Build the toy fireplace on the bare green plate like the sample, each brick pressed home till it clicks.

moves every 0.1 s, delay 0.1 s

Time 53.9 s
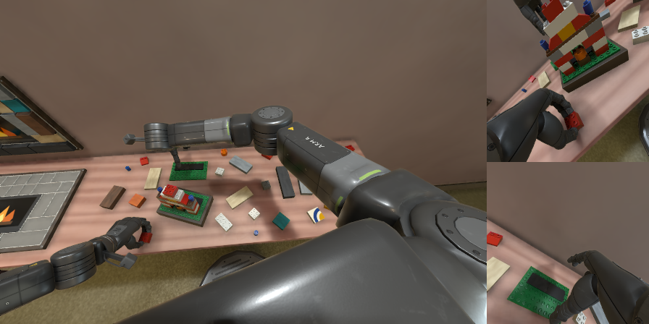C555 R437637357501600500499500600096t515488623i523606624m506606625r490540566l479539560e516576325 L412662284500600500491500400026t515474624i524433625m506433626r490457556l478458551e364566216 E480554

hold
R505499499500501500500
R515500500499505500500
R531500500499511500500
R544500499500516500500
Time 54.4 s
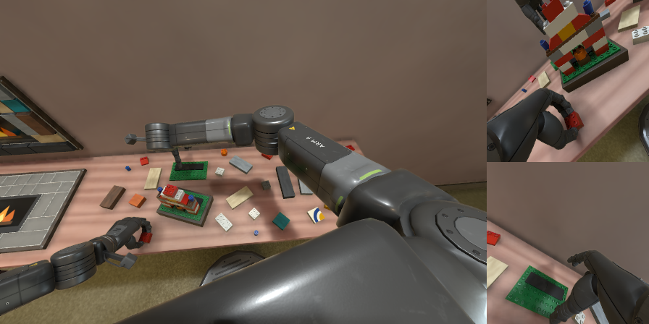C555 R440638357501600499502501600096t515488623i523606624m506606625r490540566l479539560e518576325 L412662284500600500491500400026t515474624i524433625m506433626r490457556l478458551e364566216 E480554

R548499498501516500500
R539498497501513500500
R523498498500508500500
hold
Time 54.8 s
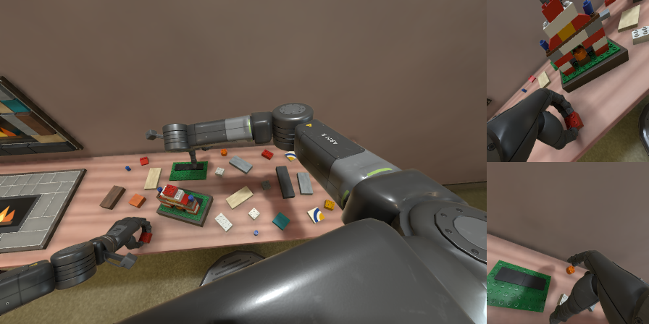C555 R457638356500600500523500597096t515488623i523606624m506606625r490540566l479539560e530577329 L412662284500600499491499400026t515474624i524433625m506433626r490457556l478458551e364566216 E480554

hold
hold
hold
R504499499500501500500t500504501i500495501m500494500 L501490500
